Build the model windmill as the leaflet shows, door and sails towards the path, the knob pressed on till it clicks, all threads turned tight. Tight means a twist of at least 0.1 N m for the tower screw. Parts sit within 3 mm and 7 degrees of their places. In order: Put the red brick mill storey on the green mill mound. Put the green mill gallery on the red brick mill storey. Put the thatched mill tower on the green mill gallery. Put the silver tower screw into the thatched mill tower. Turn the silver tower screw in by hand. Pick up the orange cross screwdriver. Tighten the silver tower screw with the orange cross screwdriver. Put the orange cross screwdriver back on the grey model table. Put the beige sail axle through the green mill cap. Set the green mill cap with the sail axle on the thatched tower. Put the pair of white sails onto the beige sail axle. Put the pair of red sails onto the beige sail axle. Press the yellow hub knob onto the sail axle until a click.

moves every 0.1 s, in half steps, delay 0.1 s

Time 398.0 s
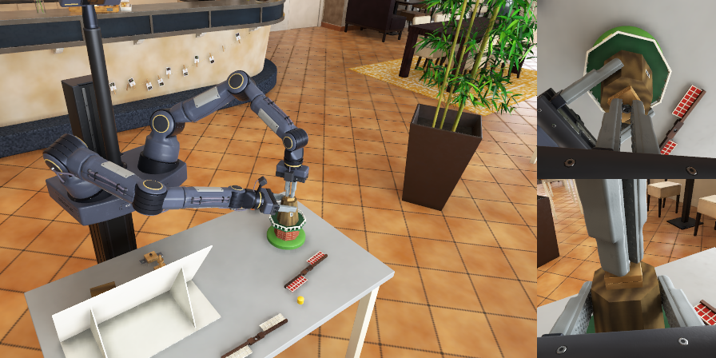C531 R535713558593526526527500404062e417674503 L532703556500600501588500453009e480616609

L496496499500612500500
L496496499500614500500
L496496499500612500500
L496496499500610500500
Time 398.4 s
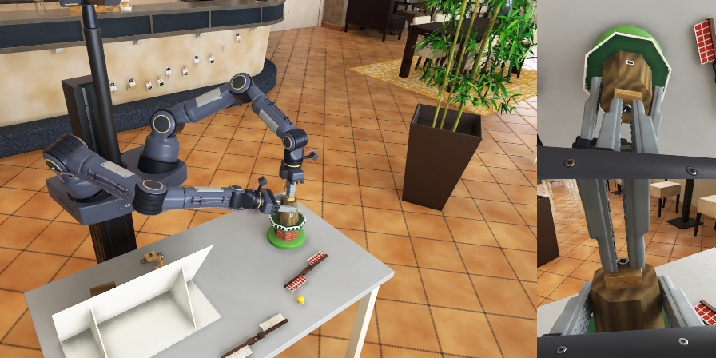C531 R535713558593526526527500404062e417674503 L532703556500600501524501403009e482620613

L496496499499586501500
L496496499499542501500
L496496499500512500500
hold
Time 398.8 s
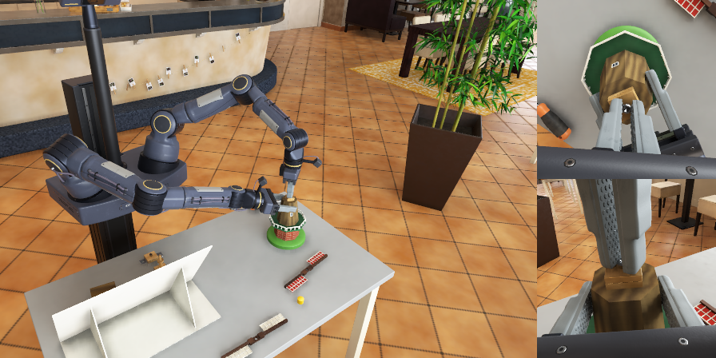C531 R535713558593526526527500404062e417674503 L532703556500600501475500403009e483622615

hold
L496496499500500500510
hold
hold
L496498501500498500500
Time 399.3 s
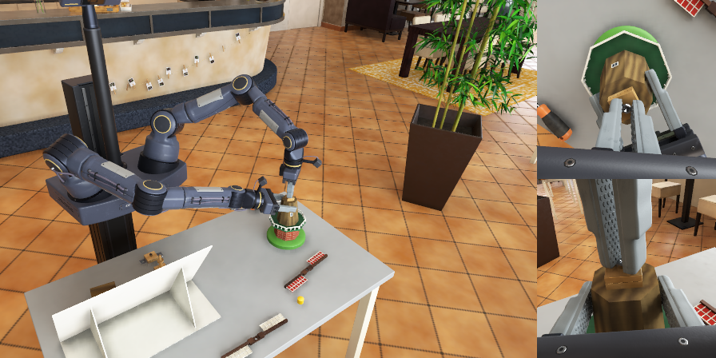C531 R535713558593526526527500404062e417674503 L531703556500600500474500403016e483622615

L497500503500474500500
L499498501500430500500e500500494
L499496499500400500500
L497498500500390500500
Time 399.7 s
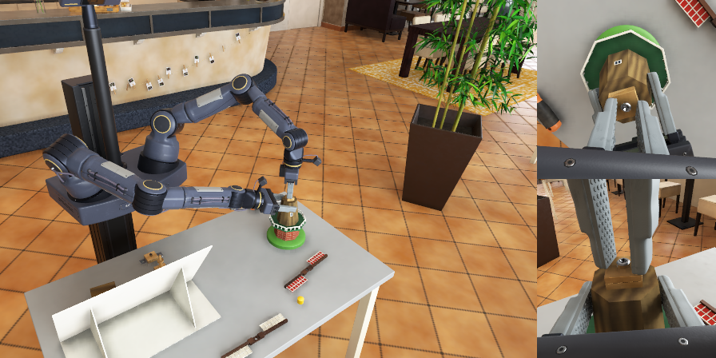C531 R535713558593526526527500404062e417674503 L531703556500600500498500400019e483621614

L497498500500388500500
L497498500500388500500
L499498499500388500500
L497498500500386500500
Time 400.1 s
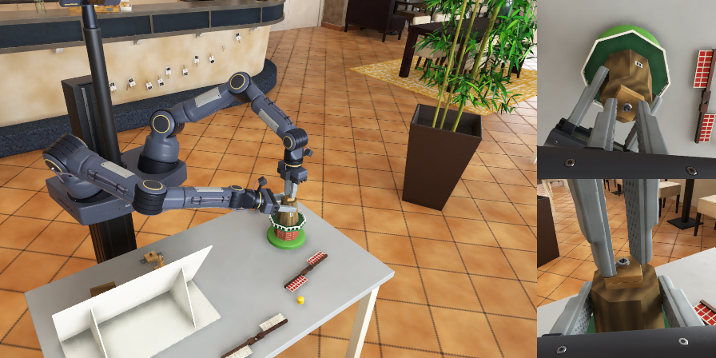C531 R535713558593526526527500404062e417674503 L531703556500600500572500430019e481618611

L497496500500388500500e496492484
L497496500500390500500
L497498500500390500500
L497498500500388500500
